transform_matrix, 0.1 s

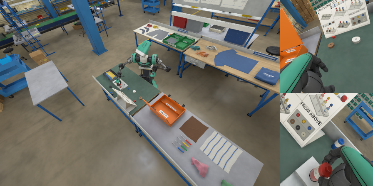R 605 -362 101, 0 3 -100, 96 -27 0, 31, tips 16 23 124, 24 69 125, 7 69 125, -10 43 56, -22 42 51. L 450 203 182, 6 -19 -98, -98 19 -9, 23, tips 15 -21 124, 15 -73 125, 6 -43 74, -10 -40 66, -21 -39 60. Base. Camera 1900 559 1656, -58 -25 -78, -25 96 -12
right matrix: 0.273 0.962 0.002 0.605 0.962 -0.273 0.026 -0.362 0.025 -0.005 -1.000 0.101; gripper: 0.031; thumb: 0.016 0.023 0.124; index: 0.024 0.069 0.125; middle: 0.007 0.069 0.125; ring: -0.010 0.043 0.056; little: -0.022 0.042 0.051
left matrix: -0.200 -0.978 0.057 0.450 -0.964 0.187 -0.189 0.203 0.174 -0.093 -0.980 0.182; gripper: 0.023; thumb: 0.015 -0.021 0.124; index: 0.015 -0.073 0.125; middle: 0.006 -0.043 0.074; ring: -0.010 -0.040 0.066; little: -0.021 -0.039 0.060
base: 0.000 0.000 0.000

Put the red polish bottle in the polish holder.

right matrix: 0.272 0.962 0.003 0.604 0.962 -0.272 0.027 -0.362 0.026 -0.005 -1.000 0.097; gripper: 0.016; thumb: 0.017 0.039 0.120; index: 0.023 0.060 0.123; middle: 0.007 0.062 0.122; little: -0.021 0.042 0.051
left matrix: -0.200 -0.978 0.058 0.450 -0.964 0.187 -0.189 0.203 0.174 -0.093 -0.980 0.182; gripper: 0.022; thumb: 0.015 -0.020 0.124; ring: -0.010 -0.040 0.065; little: -0.021 -0.039 0.059
